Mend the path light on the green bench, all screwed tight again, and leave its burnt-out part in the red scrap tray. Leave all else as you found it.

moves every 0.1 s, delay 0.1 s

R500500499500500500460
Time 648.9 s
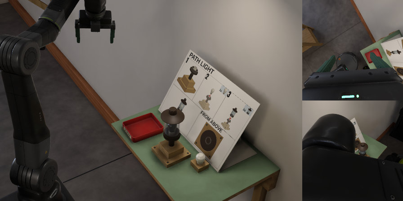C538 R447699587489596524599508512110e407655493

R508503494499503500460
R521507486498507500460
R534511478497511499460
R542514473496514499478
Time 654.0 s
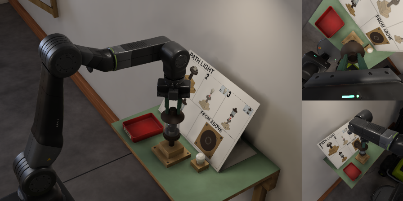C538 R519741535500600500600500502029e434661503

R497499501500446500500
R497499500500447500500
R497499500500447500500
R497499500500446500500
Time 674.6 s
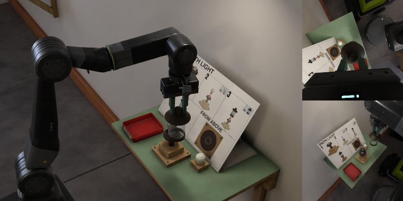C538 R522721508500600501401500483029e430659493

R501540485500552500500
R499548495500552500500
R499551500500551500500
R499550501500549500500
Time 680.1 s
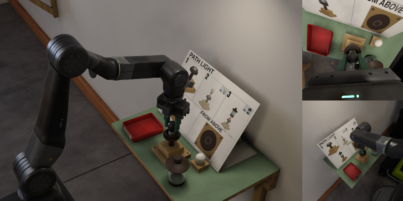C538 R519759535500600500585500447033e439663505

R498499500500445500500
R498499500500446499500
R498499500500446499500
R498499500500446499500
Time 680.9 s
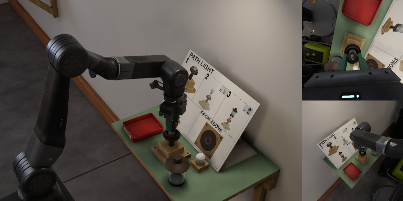C538 R519759535500600500547500588033e439663506

R498499500500446500500
R498499500500446500500
R498499500500446500500
R498499500500446500500
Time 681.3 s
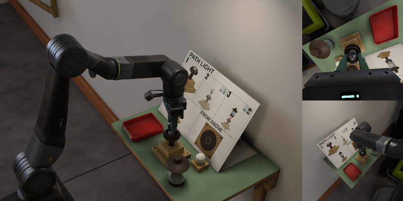C538 R519759535500600500468500595033e439663506

R498499499500446500500
R498499499500446500500
R498499499500446500500
R498499499500446500500
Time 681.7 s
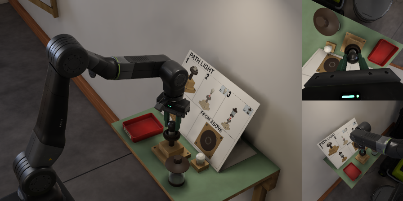C538 R519759535500600500413500550033e439663505

R498499499500446500500
R498499499500446500500
R498499499500446499500
R498499499500446499500
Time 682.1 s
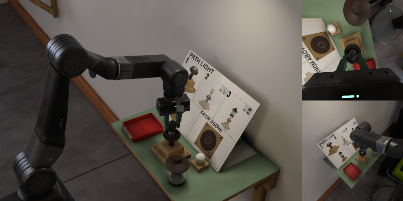C538 R519759535500600501404500470033e439663505

R498499499500446499500
R498499499500446499500
R498499499500446500500
R498499500500446500500
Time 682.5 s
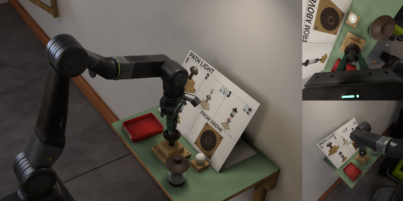C538 R519759535500600500466500406033e439663505

R498499500500454500500
R498499500500475500500
hold
hold
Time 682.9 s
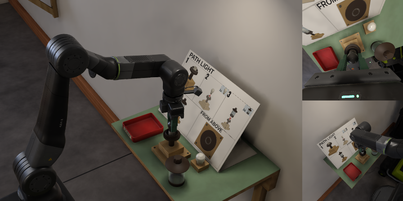C538 R519759535500600500527500404033e439663505

R499499500500500500510
hold
hold
hold
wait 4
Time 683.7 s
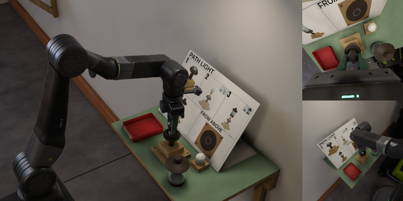C538 R519759535500600500528500404036e439663505

R498499499500502500500
R499499499500519500500
R499499499501540500500
R499500499501551500500
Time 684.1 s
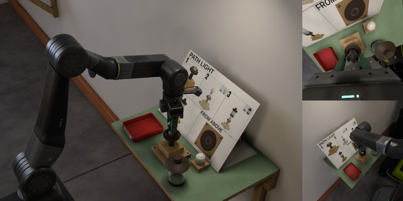C538 R518758535500600500516500401043e439663505

R499500499500553500500
R499499500500553500500
R499499500500554500500
R499499499500554501500
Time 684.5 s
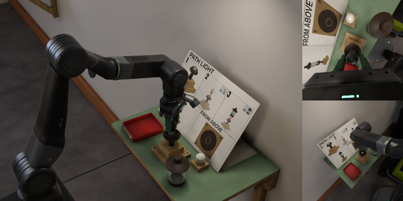C538 R518759535500600501441501419043e439663505

R499499499500553501500
R499499500500553500500
R499499500500554500500
R499500500500554500500
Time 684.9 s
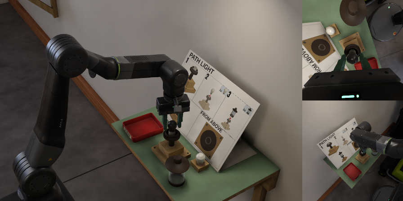C538 R518759535500600500401500488043e439663505

R499500499500554500500
R499499499500553500500
R499499500500553500500
R499499500501554500500
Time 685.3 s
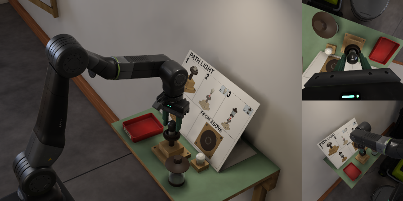C538 R518759535500600500424500565043e439663505

R499499500501554500500
R499499499500553500500
R499500499500553500500
R499500500500554500500
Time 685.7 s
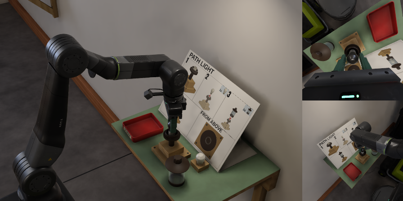C538 R518759535500600500496500600043e439663505

R499499500501554500500
R499499500501553500500
R499499499500553500500
R499499499500554500500
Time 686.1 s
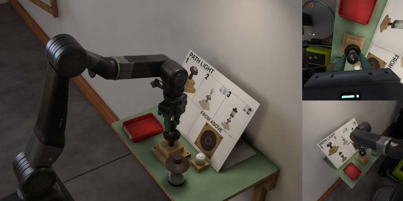C538 R518759535500600500570500571043e439663505

R499499500501554500500
R499499500501554500500
R499499499500553500500
R499500499500553500500
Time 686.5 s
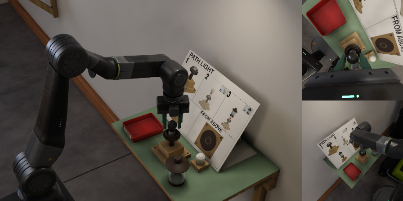C538 R518759535500600500600500496043e439663505

R499500500500552500500
R499499500500535500500
R499499500500514500500
hold
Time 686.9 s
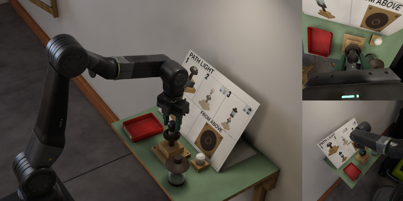C538 R518759535500600500574500433043e439663505

hold
R499499499500499500484
hold
hold
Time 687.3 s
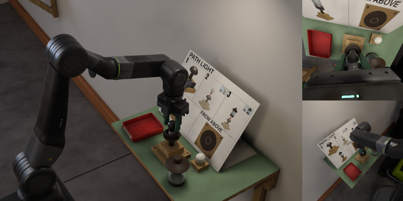C538 R518759535500600500572500431043e439663505

hold
hold
hold
R499500500500499500492
R499499500500482500500
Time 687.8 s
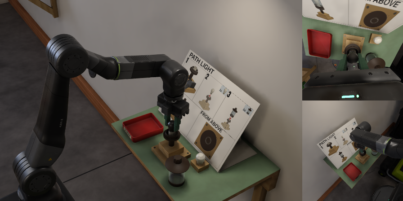C538 R519759535500600500573500431033e439663505

R499499500500460500500
R499499500500449500500
R498499500500447500500
R498499500500446500500
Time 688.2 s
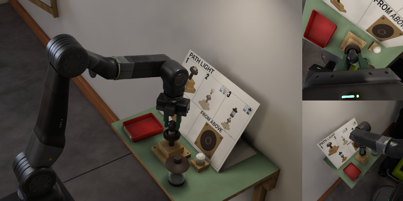C538 R519758535500600500594500465033e439663505

R498499500500446500500
R498499500500446500500
R498499500500446500500
R498499500500446500500
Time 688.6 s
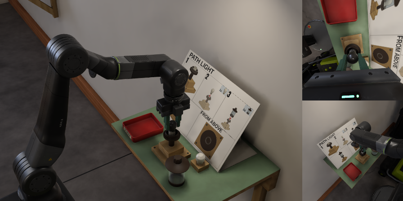C538 R519758535500600500584500554033e439663505

R498499500500447500500
R498499500500447500500
R498499500500446500500
R498499500500446500500
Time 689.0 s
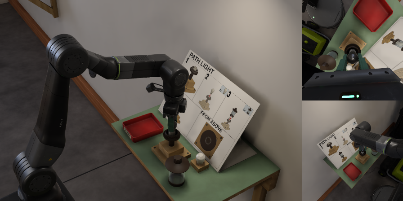C538 R519758535500600500518500598033e439663505

R498499500500446500500
R498499500500446500500
R498499499500446500500
R498499499500447500500
